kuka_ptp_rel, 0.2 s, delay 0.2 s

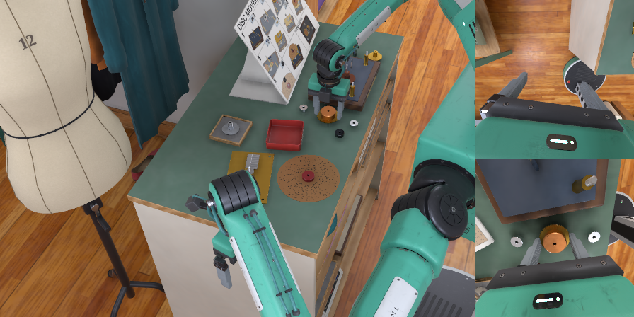R joints 105 39 -116 115 -86 70 -29, 510 -159 25, -1 0 -100, -98 -20 1, 58. L joints -51 84 79 125 104 -115 33, 348 488 224, 0 0 -100, 0 -100 0, 110. Torso joints 608. Base. Camera -75 965 1209, 44 -52 -73, -82 -57 -9

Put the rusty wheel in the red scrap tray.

R: PTP_REL {A1 0.80, A2 0.36, A3 0.63, A4 0.26, A5 0.93, A6 0.88, A7 -0.29}
